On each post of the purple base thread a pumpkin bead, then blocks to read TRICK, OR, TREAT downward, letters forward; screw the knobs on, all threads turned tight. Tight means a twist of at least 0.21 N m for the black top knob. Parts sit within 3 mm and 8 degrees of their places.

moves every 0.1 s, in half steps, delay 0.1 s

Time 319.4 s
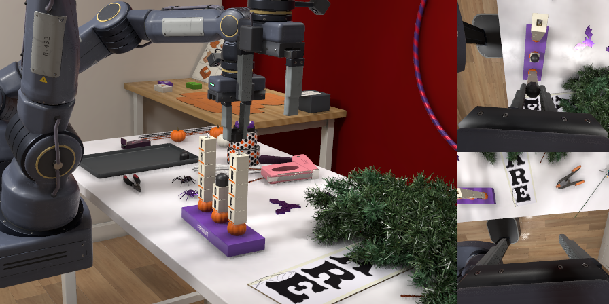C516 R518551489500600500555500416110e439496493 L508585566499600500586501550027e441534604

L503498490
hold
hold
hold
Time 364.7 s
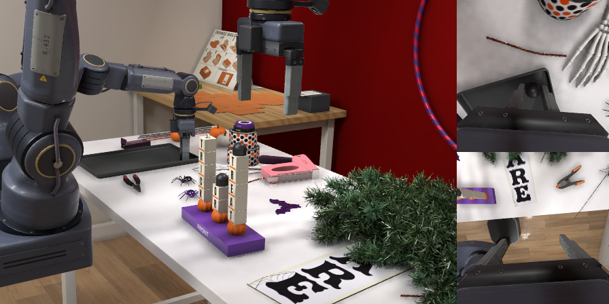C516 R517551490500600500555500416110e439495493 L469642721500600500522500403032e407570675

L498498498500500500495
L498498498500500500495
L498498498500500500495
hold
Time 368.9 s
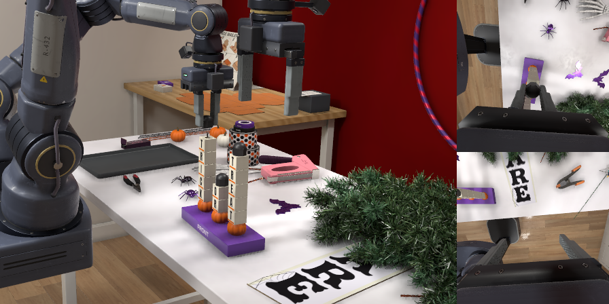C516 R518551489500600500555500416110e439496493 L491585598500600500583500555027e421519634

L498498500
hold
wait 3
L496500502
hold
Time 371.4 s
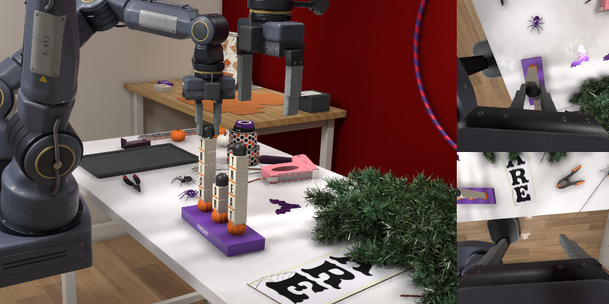C516 R518551490500600500555500416110e439496493 L491590597500600500600500504027e424523636

L496504500500618500500
L496504500500622500500
L496504500500622500500e513528515
L496504500500622500500
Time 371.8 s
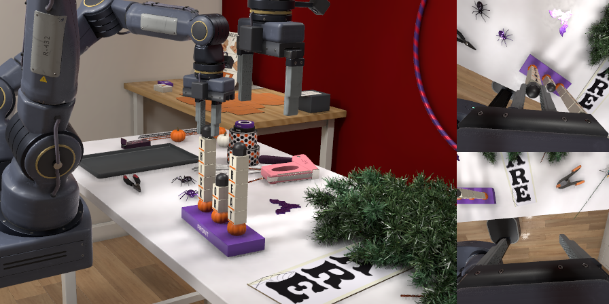C516 R518551490500600500555500416110e439496493 L491590597500600500571500429027e425528640

L496504500500620500500e513530515
L496504500500618500500
L496504500500618500500e515528511
L496504500500620500500
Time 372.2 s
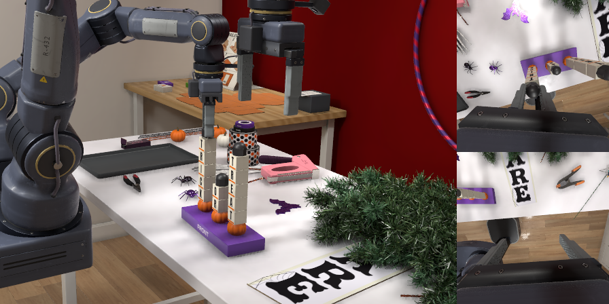C516 R518551490500600500555500416110e439496493 L491590597500600500506500400027e427532642

L496504500500620500500
L496504500500622500500e511526509
L496504500500620500500
L496504500500620500500e511528509
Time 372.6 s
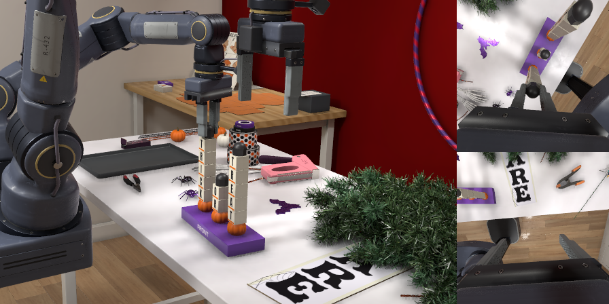C516 R518551490500600500555500416110e439495493 L491590597500600500423500436027e429537644

L496504500500622500500
L496504500500622500500e510526505
L496504500500622500500
L496504500500620500500e508526506
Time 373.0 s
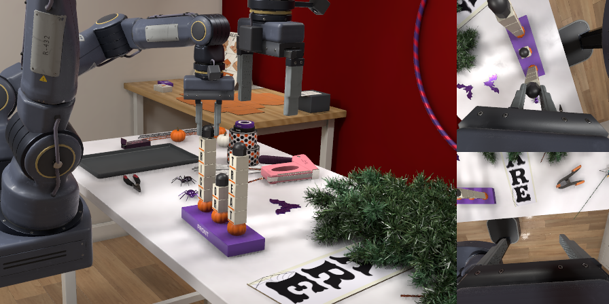C516 R518551490500600500555500416110e439496493 L491590597500600500401500514027e430542645

L496502500500622500500
L498502500500622500500e506524506
L498502500500620498500e502510504
L498502500500620498500
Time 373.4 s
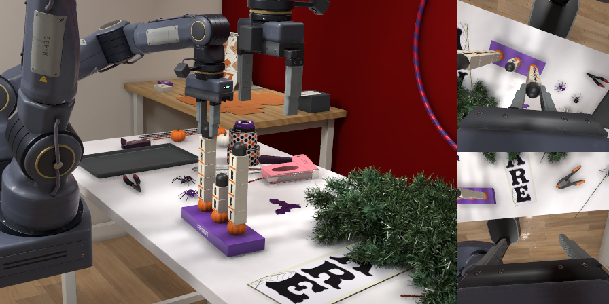C516 R518551490500600500555500416110e439496493 L491590597500600500437500577027e431544646

L498502500500614500500
L498502500500600500500
L498502500500578500500
L498502500500544500500
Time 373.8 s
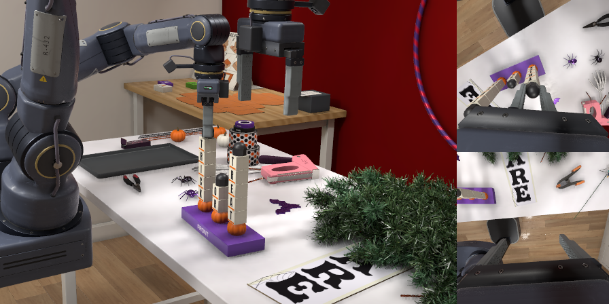C516 R518551490500600500555500416110e439496493 L491590597500600500505500600027e432545646

hold
L498502500500504500500
hold
hold
L498502500500500500511
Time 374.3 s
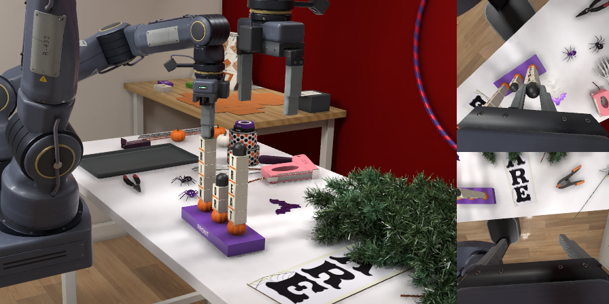C516 R518551490500600500555500416110e439496493 L491590597500600500518500598027e432546646

hold
hold
hold
L496498500500498500500
L496494502500484500500
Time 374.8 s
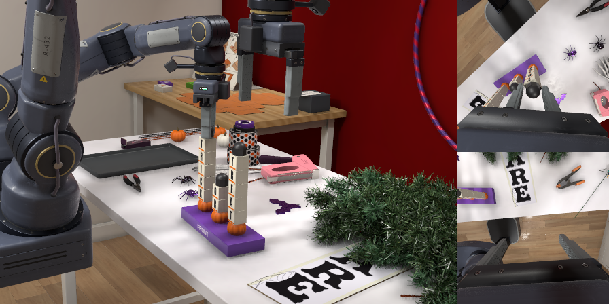C516 R518551490500600500555500416110e439496493 L492591597500600500518500598038e432546646

L496490502500464498500
L496492500500430498500e496488498
L496494500500400500500e496488498
L498498500500384500500
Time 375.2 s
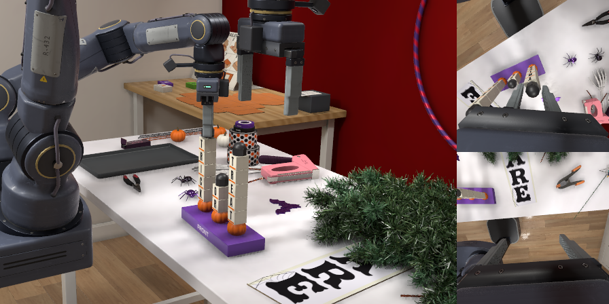C516 R518551490500600500555500416110e439496493 L491590597500600500483500599038e431544646

L498498500500384500500e494484496
L496498500500384500500
L496498500500380500500
L498498500500382498500e494482494
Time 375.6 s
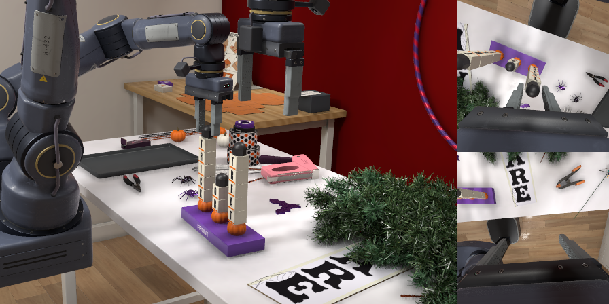C516 R518551490500600500555500416110e439495493 L491590597500600500422500563038e430541645

L498498500500380498500
L496500502500382500500
L496498502500382500500e494480492
L496498500498384500500
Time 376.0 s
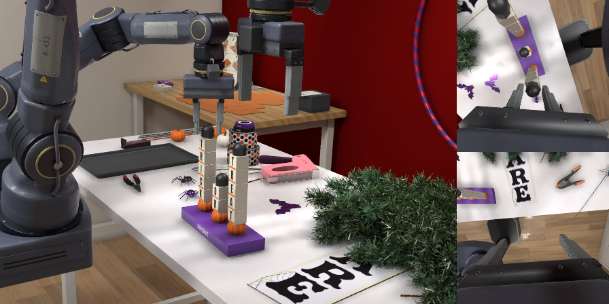C516 R518551490500600500555500416110e439496493 L491590597500600500404500474038e428535643

L498498500498382500500
L498498500500382500500e493480488
L496498500500384500500
L496498500500384500500
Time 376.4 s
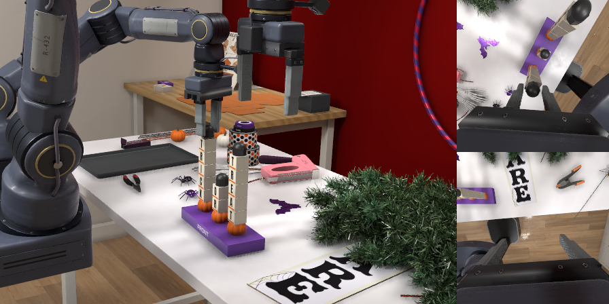C516 R518551490500600500555500416110e439496493 L491589597500600500454500411038e426531641

L496498500500380500500e493480488
L498498500500382500500
L498500500500384500500
L498498502500384500500e491480485
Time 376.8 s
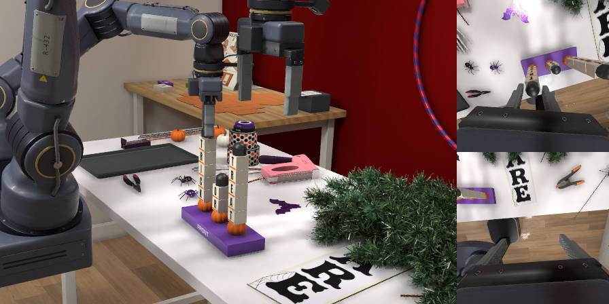C516 R518551490500600500555500416110e439495493 L491589597500600500535500406038e425526638

L496498500500382498500
L496500502500382498500
L496498500500380500500e493482482
L496498500498384500500
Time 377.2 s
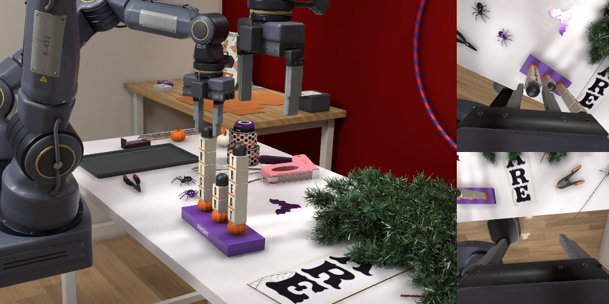C516 R518551490500600500555500416110e439496493 L491590597500600500589500454038e423522635

L498498500500384500500
L498498502500390500500e495482480
L498498500500404500500
L496498502500438498500
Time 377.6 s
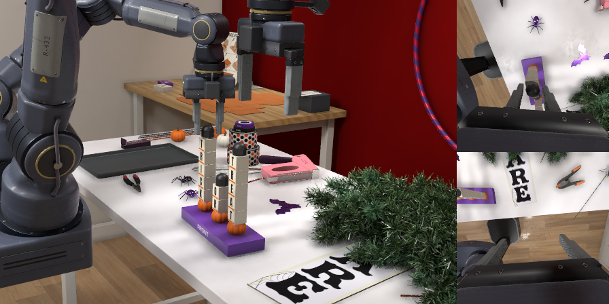C516 R518551489500600500555500416110e439496493 L491590597500600500592500540038e422518631

L496498500500476498500
hold
L498500500500500500500
hold
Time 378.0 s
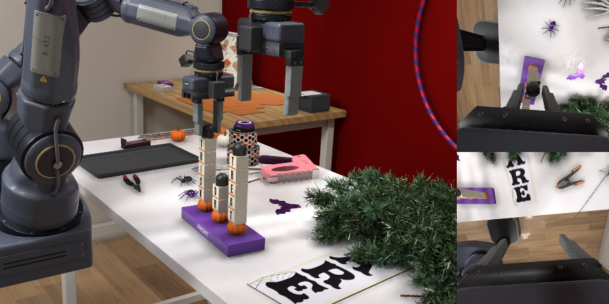C516 R518551490500600500555500416110e439496493 L491589597500600500582500557038e421517630

L496498500500500500495
hold
hold
hold
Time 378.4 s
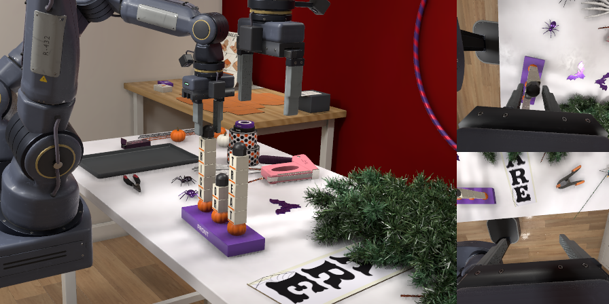C516 R518551490500600500555500416110e439496493 L491589597500600500582500557033e421517630

L498500500500500500495
hold
L496498500500500500495
L496498502
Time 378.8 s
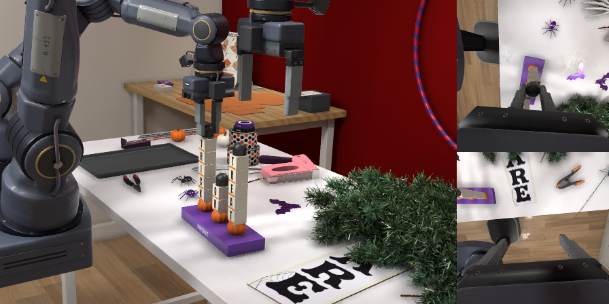C516 R518551490500600500555500416110e439496493 L491590597500600500582500557027e421517630

L496498502500506500495
L496498500500528500500
L496498500500556500500e507514514
L496498500500582500500
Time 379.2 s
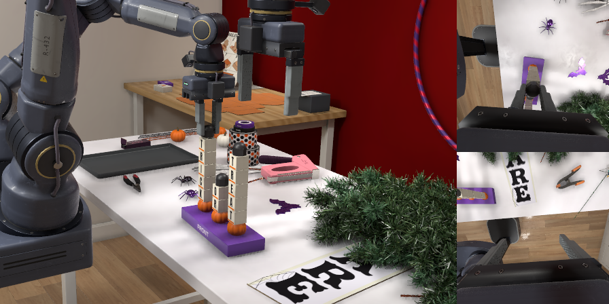C516 R518551490500600500555500416110e439496493 L491590597500600500592500540027e422518631

L496498500500600500500
L496498502500610500500e509522521
L496498502500610500500
L496498502500610500500
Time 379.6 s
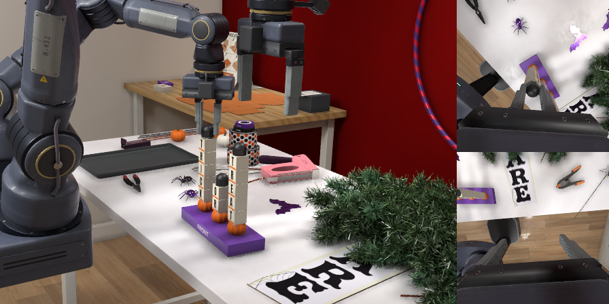C516 R518551490500600500555500416110e439496493 L491590597500600500595500468027e423522635

L496498500500612500500e509522517
L496498500500608500500
L498498500500610500500
L498498500500610500500e509524513
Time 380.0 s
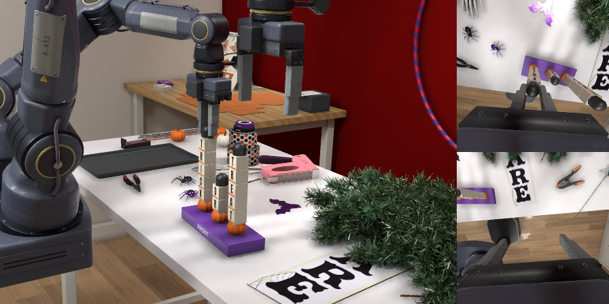C516 R518551490500600500555500416110e439495493 L491590597500600500545500411027e425526638

L498498500500610500500
L498498500500610500500
L496498500500612500500e509524513
L496496500500610500500
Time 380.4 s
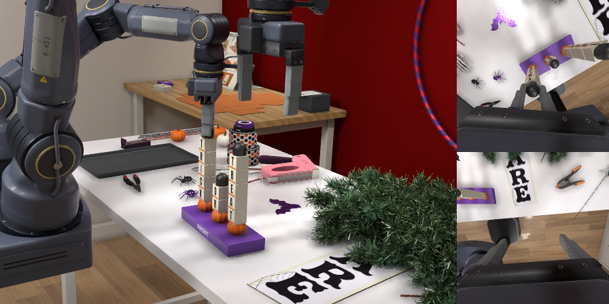C516 R518551490500600500555500416110e439496493 L491590597500600500478500402027e426529640

L498496500500610500500
R496498500 L498496500500612500500e509522511
L498496500500612500500
L496496500500610500500
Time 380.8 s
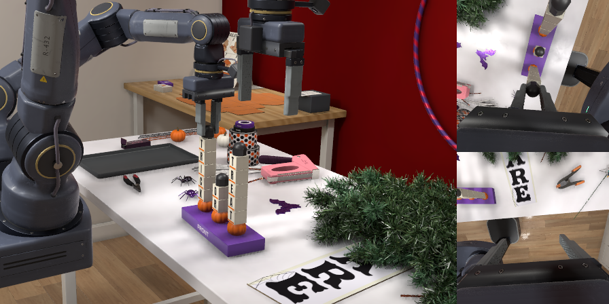C516 R518551490500600500555500416110e439496493 L491590597500600500416500446027e427534643

L496496500500610500500e508522507
L496496500500612500500
L496496500500612500500
L496496500500610500500e508522506
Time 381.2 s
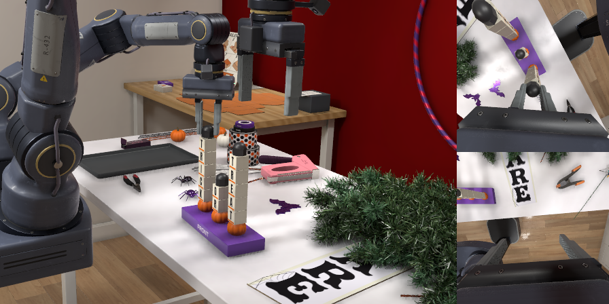C516 R518551490500600500555500416110e439495493 L491590597500600500402500521027e429538644

L496496500500610500500
L496496500500612500500
L496496500500612500500e508520502
L496496500500610500500
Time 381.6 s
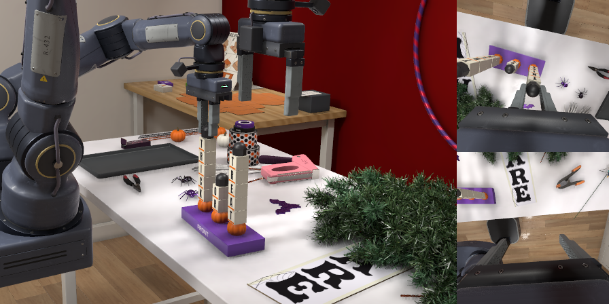C516 R518551490500600500555500416110e439495493 L491590597500600500444500583027e430542646

L496496500500610500500
L496496500500592500500e506514502
L496496500500572500500
L496496500500542500500
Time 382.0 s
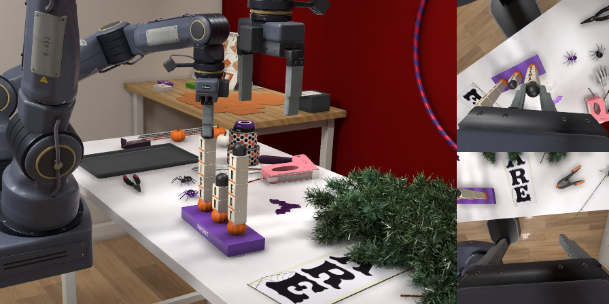C516 R518551490500600500555500416110e439496493 L491590597500600500517500599027e432546646

L496496500500516500500
hold
hold
L496496500500500500511
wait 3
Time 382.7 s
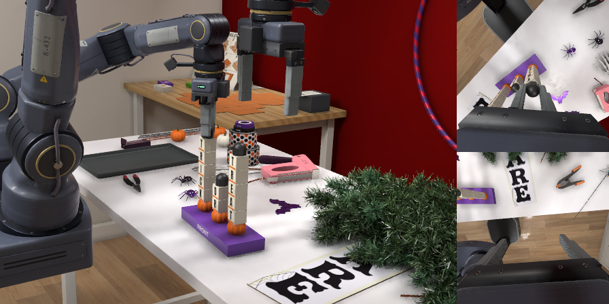C516 R518551490500600500555500416110e439496493 L491590597500600500524500597027e432546646

hold
hold
L498500502500498500500
L498500502500484500500
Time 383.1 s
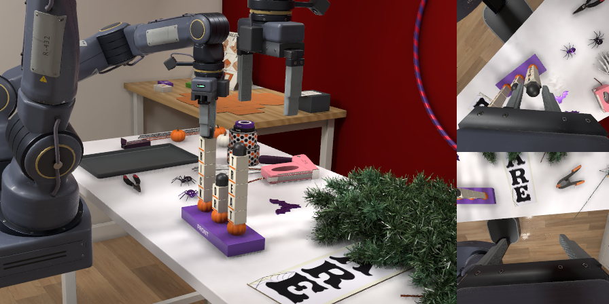C516 R518551490500600500555500416110e439496493 L491589597500600500524500597038e432546646

L498500500500464500500
L496500500500430500500e498494498
L496500500500400500500
L496500500500386500500e496488498
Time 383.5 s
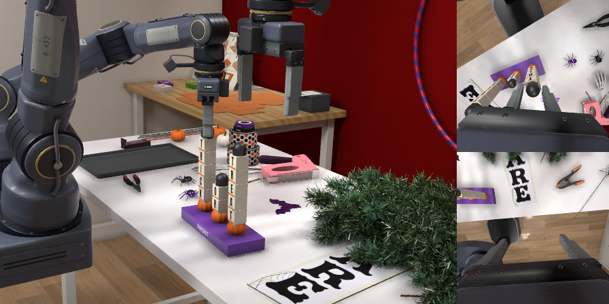C516 R518551489500600500555500416110e439496493 L491590597500600500489500599038e431545646

L498498500500384500500
L498498500500382500500
L498498502500382500500e492482496
L496498500500382498500
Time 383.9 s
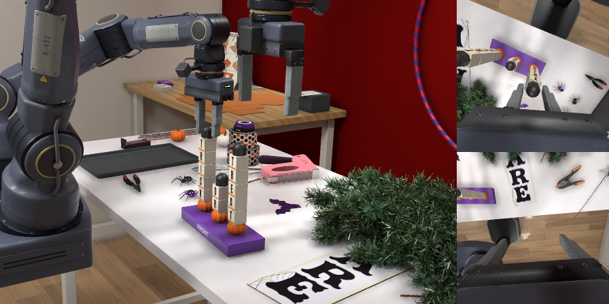C516 R518551490500600500555500416110e439495493 L491590597500600500419500559038e430541645

L496498500500382500500e494486496
L496498500500380500500
L498498500500384500500
L498498502500384500500e494480492
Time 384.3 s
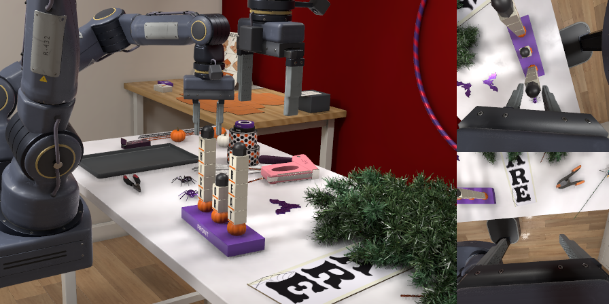C516 R518551490500600500555500416110e439496493 L491590597500600500405500470038e428536644

L496498500500384500500
L496498502500382500500e494482492
L498498500500382500500
L498498500500384500500
